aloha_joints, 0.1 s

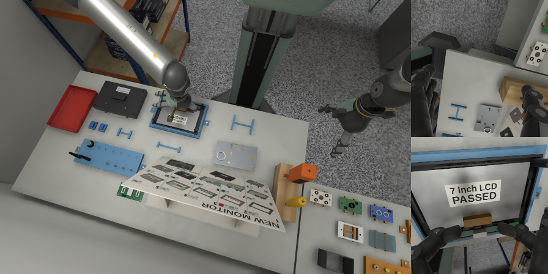R joints 88 44 -122 116 -72 -10 -109, 362 -275 48, -15 -16 -97, 2 -99 16, 49, tips 0 -34 129, 23 98 133, 0 33 131, -23 102 129. L joints 117 53 -128 133 -68 1 -4, 383 260 186, -1 1 -100, 98 19 -1, 126, tips 0 76 145, 23 -74 147, 0 -74 147, -23 -74 147. Torso joints 824. Base. Camera 721 -50 789, -33 -11 -94, -27 96 -2
[2.038, 0.930, -2.235, 2.327, -1.192, 0.018, -0.074, 1.00, 0.000, 0.076, 0.145, 0.023, -0.074, 0.147, 0.000, -0.074, 0.147, -0.023, -0.074, 0.147, 1.544, 0.766, -2.138, 2.032, -1.253, -0.179, -1.906, 0.39, 0.000, -0.034, 0.129, 0.023, 0.098, 0.133, 0.000, 0.033, 0.131, -0.023, 0.102, 0.129, 0.824, 0.000, 0.000, 0.000]

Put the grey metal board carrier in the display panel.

[2.037, 0.930, -2.236, 2.326, -1.192, 0.017, -0.075, 1.00, 0.000, 0.076, 0.145, 0.023, -0.074, 0.147, 0.000, -0.074, 0.147, -0.023, -0.074, 0.147, 1.572, 0.721, -2.137, 2.029, -1.245, -0.157, -1.878, 0.34, 0.000, -0.032, 0.130, 0.023, 0.103, 0.129, 0.000, 0.029, 0.130, -0.023, 0.103, 0.129, 0.824, 0.000, 0.000, 0.000]
